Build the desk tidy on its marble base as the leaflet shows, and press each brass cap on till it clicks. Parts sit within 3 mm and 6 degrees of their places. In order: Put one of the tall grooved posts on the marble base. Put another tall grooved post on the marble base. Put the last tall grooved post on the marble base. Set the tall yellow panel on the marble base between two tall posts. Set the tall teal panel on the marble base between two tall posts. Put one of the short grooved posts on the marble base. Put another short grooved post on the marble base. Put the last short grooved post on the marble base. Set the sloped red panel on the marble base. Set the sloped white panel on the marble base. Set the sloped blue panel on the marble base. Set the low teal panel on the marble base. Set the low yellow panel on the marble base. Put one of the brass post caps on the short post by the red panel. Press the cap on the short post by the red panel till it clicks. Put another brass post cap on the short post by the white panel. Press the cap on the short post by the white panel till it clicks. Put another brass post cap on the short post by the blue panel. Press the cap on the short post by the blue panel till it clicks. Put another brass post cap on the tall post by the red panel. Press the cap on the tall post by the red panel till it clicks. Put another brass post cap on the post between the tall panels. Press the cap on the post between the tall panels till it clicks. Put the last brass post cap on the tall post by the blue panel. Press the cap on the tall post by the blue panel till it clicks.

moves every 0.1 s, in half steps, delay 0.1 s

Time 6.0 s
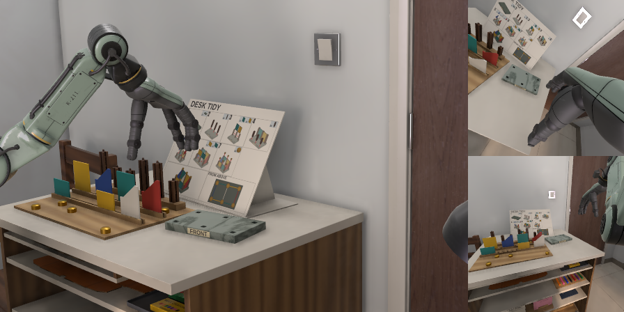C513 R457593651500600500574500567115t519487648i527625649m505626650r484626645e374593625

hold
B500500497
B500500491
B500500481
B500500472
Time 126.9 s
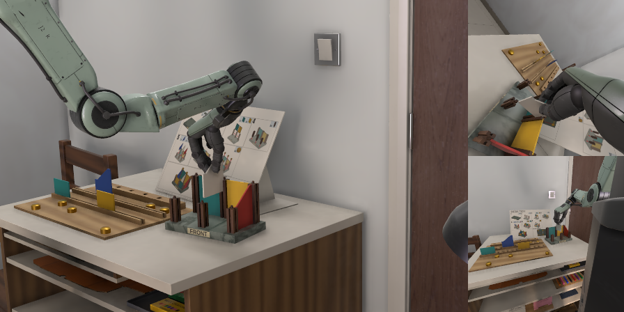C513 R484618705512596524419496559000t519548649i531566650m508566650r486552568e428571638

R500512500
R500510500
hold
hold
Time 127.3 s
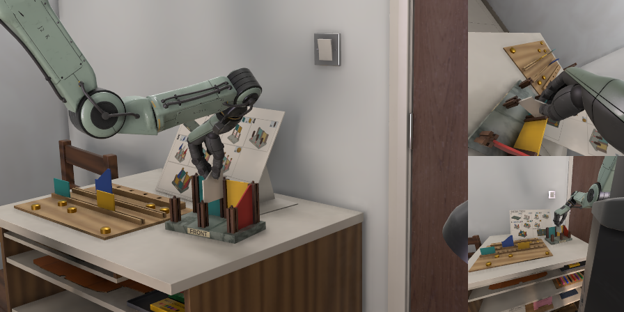C513 R484621705513596524419496559000t519548648i531566650m508566650r486552567e428571638

hold
R499508498
R499518498
R499534498502500499500
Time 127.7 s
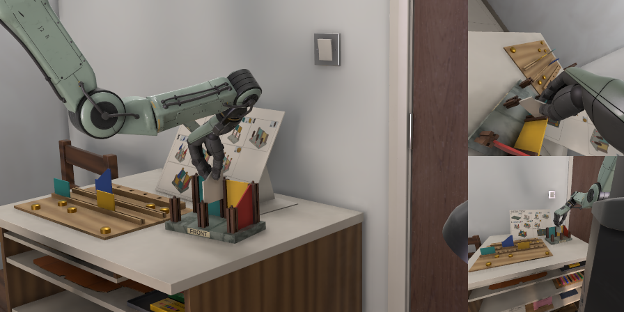C513 R484622705513596524419496559000t519548648i531566650m508566650r486552567e428571638

R500546500504502499500
R500548500504502501500
R500540500
R502526499502500499500
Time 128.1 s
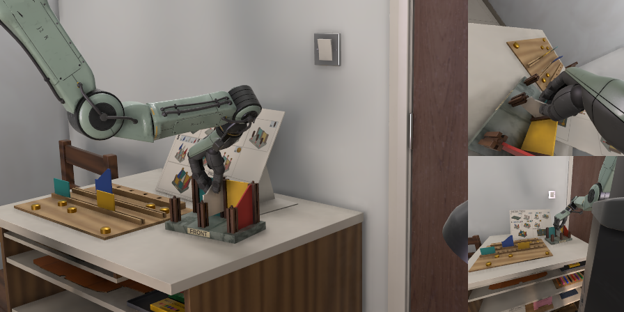C513 R483631705512596526420494559000t519548648i531565650m508566650r486552567e428572637

R500514500t501510497i499494498m500495498
R500504500t500504499i500498499m500498499
Rt500499500i500501500m500501500
hold
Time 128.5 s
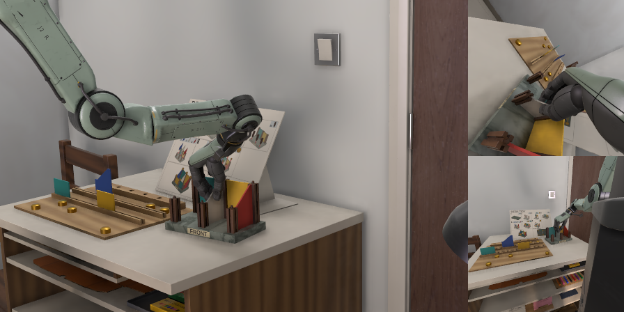C513 R484635705513595527420494559000t519547649i531566650m508566650r486552567e428571637

Rt500499500i500501500m500501500
Ri500501500m500501500
Rt500497500i500503500m500503500
Rt500494500i500505500m500505500r500499504
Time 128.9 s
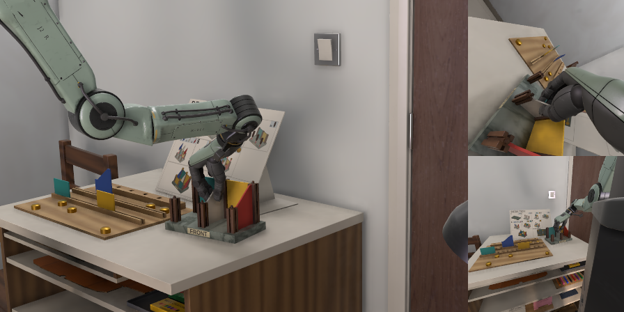C513 R484635705513595527420494559003t519545649i531567650m508568650r486552567e428571637

Rr500499506
Rt501497500r500499506
Rr500499507
Rr501499506
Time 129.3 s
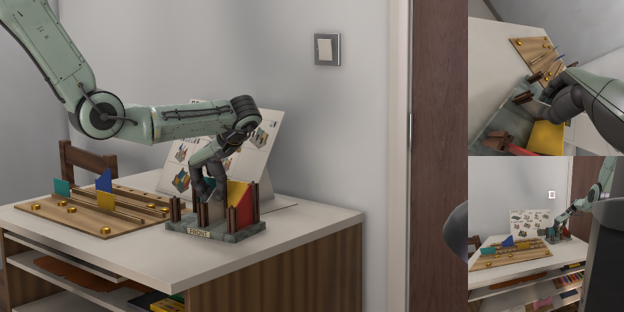C513 R484635705513595527420494559013t519540649i531572650m508572650r486550572e428571637

Rm500500499r501498505
hold
Rr500499502
hold
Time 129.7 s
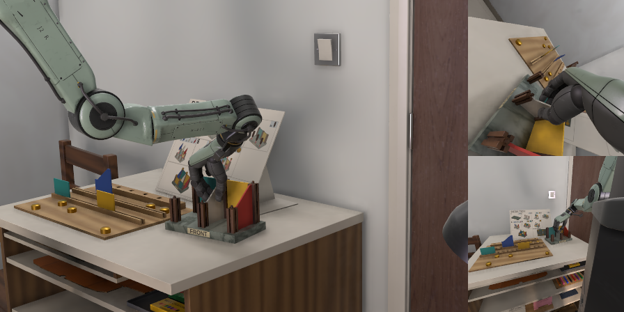C513 R484635705513595527420494559013t520540649i531572650m508572649r487548580e428571637

hold
R500490500t500499500i500501500m500501500
R499476498
R500460500
R499446502500502500500
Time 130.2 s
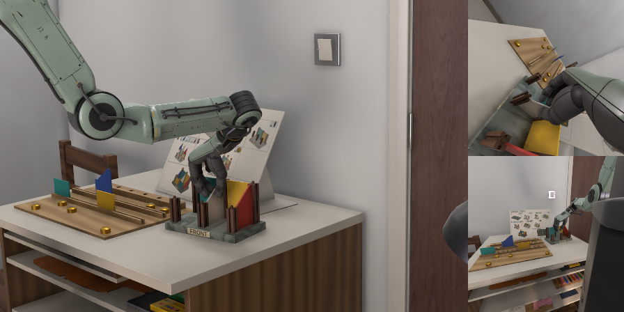C513 R484631705513595527420494559015t519539649i531573650m508573649r487548580e427572637

R490440509500508500500
R480442516499512502500
R468458526499518502500
R460478534499526502500
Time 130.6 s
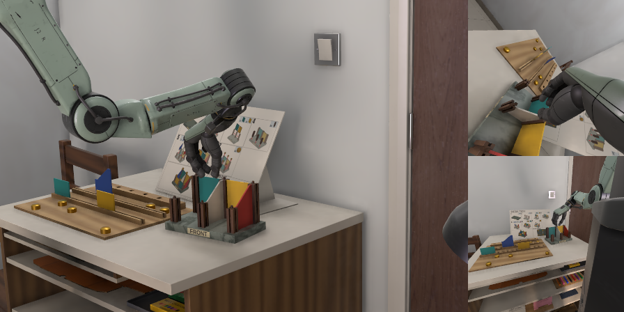C513 R481619708514596526424494565015t519539649i531573650m508573649r487548580e425573636

R448494544499532502500
R440502552499534502500
R437506555499536502500
R437506555499536502500
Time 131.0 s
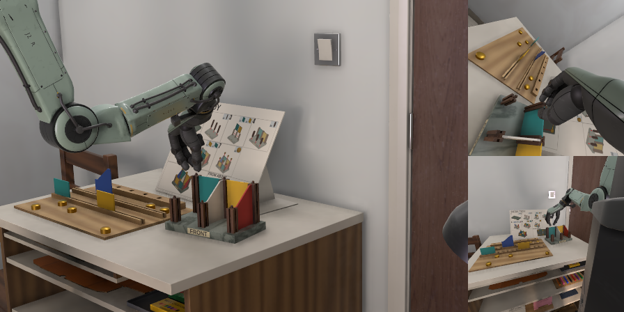C513 R469618718518596520442494581015t519539649i531573650m508573649r487548580e414577635

R440506552499536502500
R441506550499534502500
R440506552499534502500
R441506554501536502500
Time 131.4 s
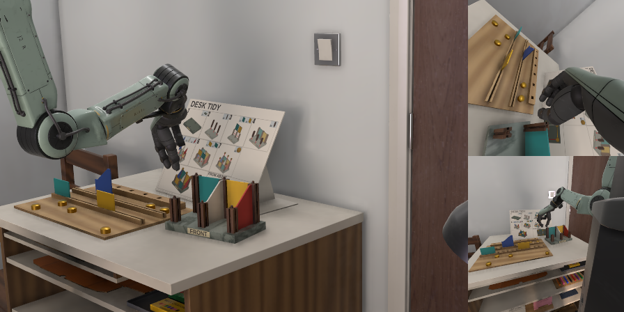C513 R456619729520597512467495594015t519539649i531573650m508573649r487548580e403580634

R440504552501536502500
R441504550499534502500
R440506552501534502500
R439506555501536502500
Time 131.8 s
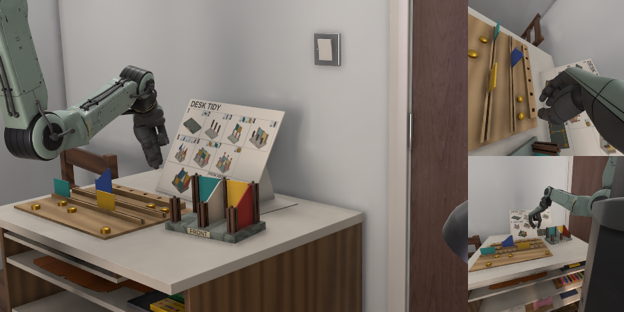C513 R443620740521598505493496600015t519539649i531573650m508573649r487548580e396581634

R439506555501536504500
R439506555501536504500
R443504554501536504500
R444504551501534504500
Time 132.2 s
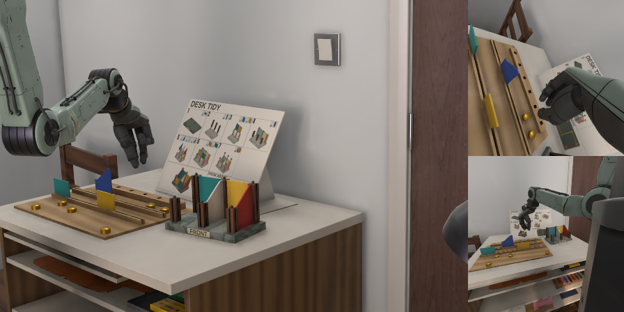C513 R429621752519598499521497598015t519539649i531573650m508573649r487548580e393580639

R442504552503534503500
R440506552501536504500
R440504552501536504500
R443504549501534504500
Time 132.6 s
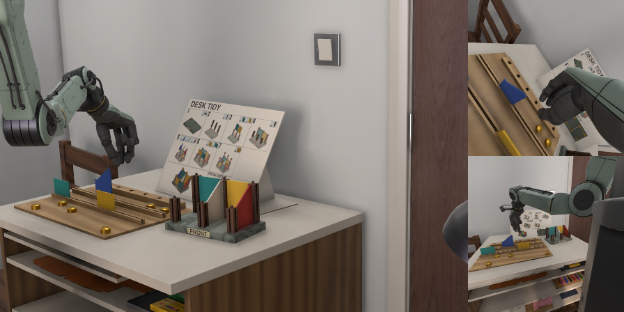C513 R416623763516599495547497588015t519539649i531573650m508573649r487548580e389577650

R447506546501532504500
R452508543501530502500
R464510533501522502500
R473510522501516502500
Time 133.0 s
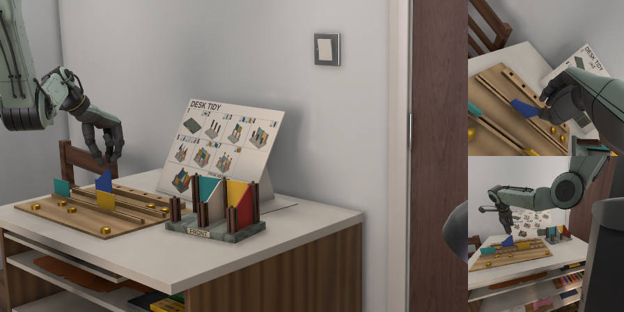C513 R405624773513599492566498575015t519539649i531573650m508573649r487548580e384571664

R486508510
R497506503
R500504500
R500502500
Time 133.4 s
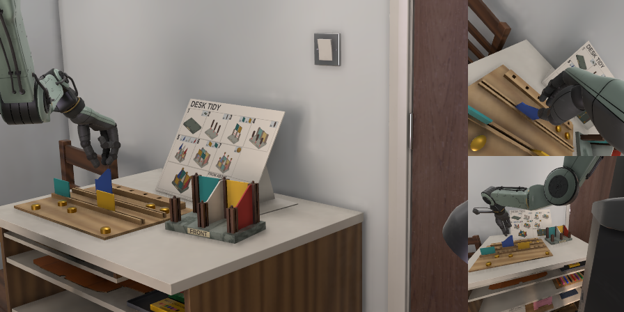C513 R402626775512599491570498571015t519539649i531573650m508573649r487548580e382568669

hold
hold
hold
hold
R502506499
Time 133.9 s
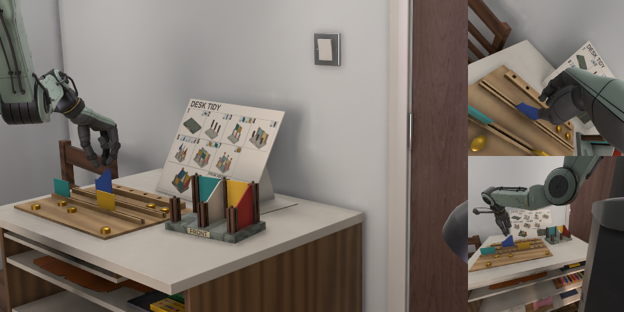C513 R402626775512599491570498572015t519539649i531573650m508573649r487548580e382568669

R502514499
R501524498
R501534498
R502540499
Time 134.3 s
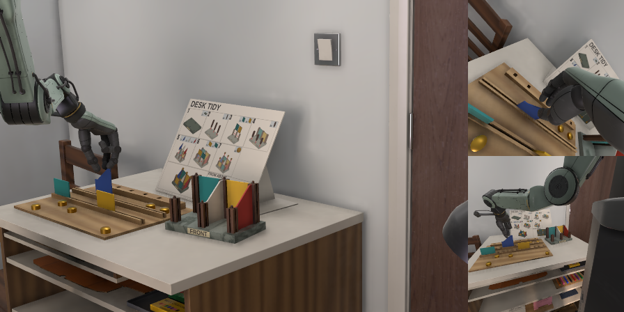C513 R403630775512599491570498572015t519539649i531573650m508573649r487548580e382568669

R500536500t500502500i500498500m500499500
R500524500t500506500i500495500m500496500
R500512500i500494500
R500504500t500505500i500494500m500496500
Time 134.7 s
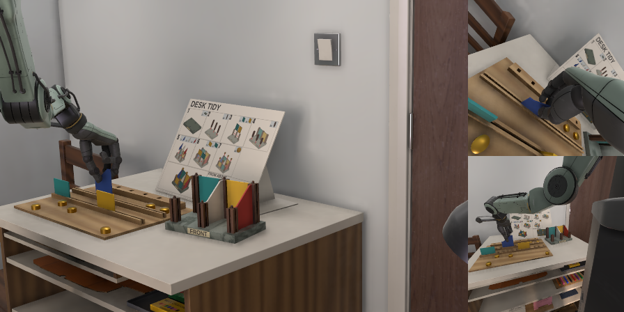C513 R403637775512599491570498572009t520542649i531570650m508571650r487548580e382568670

Rt500505500i500494500m500496500
Rt500505500i500494500m500496500
Rt500500499i499499499m500495500
Rm500495500
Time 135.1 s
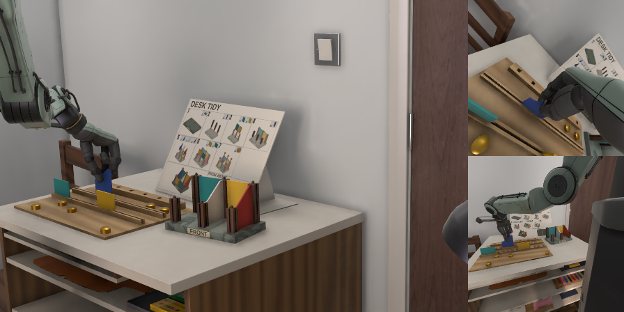C513 R403637775512599491570498572001t520546650i532565651m508566650r487548580e382568670

Rt500506498i499495498m500500499
Rt501513497i499492499m500499499r500501497
Rt501518495i499490498m500497497r500500496
R499498498t502518494i498490497m499494497
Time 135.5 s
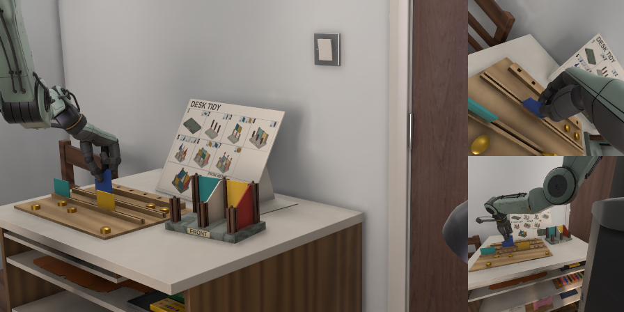C513 R403637775512599491570498572000t520546649i531565651m508566650r487549578e382568670

R499490498i497489496r500500497
R500478500t501517494r500500497
R503460497500498500500r500500497
R508448491500494500500r500500497
